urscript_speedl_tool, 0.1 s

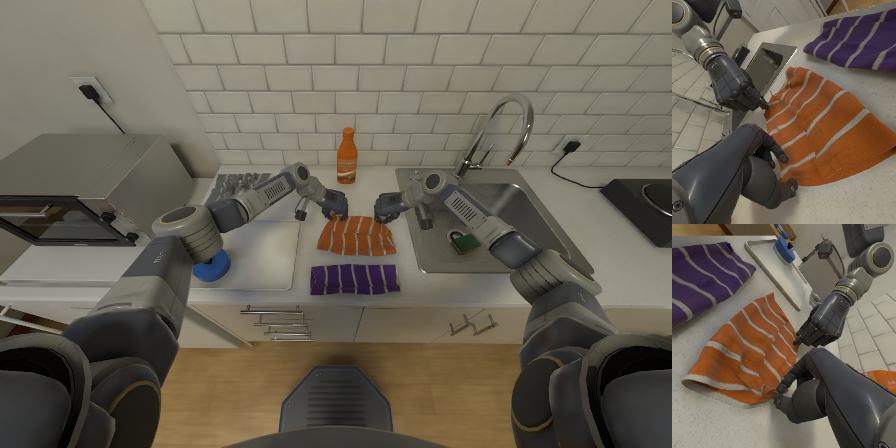R 161 602 488, 2 98 22, -99 -1 10, 0, tips 15 39 124, 17 54 125, 7 45 63, -10 43 56, -22 42 50. L 1 615 512, 3 97 22, -99 1 10, 14, tips 15 -26 124, 15 -66 125, 7 -44 74, -10 -40 66, -22 -40 59. Base. Head 0 52. Camera 1540, 0 78 62, 100 0 0

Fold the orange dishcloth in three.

speedl(in_tool([0.000, 0.000, 0.000, 0.00, 0.00, 0.00]), a=5) # right
rq_move(255) # right
set_thumb([0.000, 0.000, 0.000]) # right
set_index([0.000, 0.000, 0.000]) # right
set_middle([0.000, 0.000, 0.000]) # right
set_ring([0.000, 0.000, 0.000]) # right
set_little([0.000, 0.000, 0.000]) # right
speedl(in_tool([0.000, -0.014, 0.000, 0.00, 0.00, 0.00]), a=5) # left
rq_move(231) # left
set_thumb([0.000, -0.013, 0.000]) # left
set_index([0.000, 0.013, 0.000]) # left
set_middle([0.000, 0.000, 0.000]) # left
set_ring([0.000, 0.000, 0.000]) # left
set_little([0.000, 0.000, 0.000]) # left
set_base([0.000, 0.000, 0.00])
set_head([0.00, 0.00])
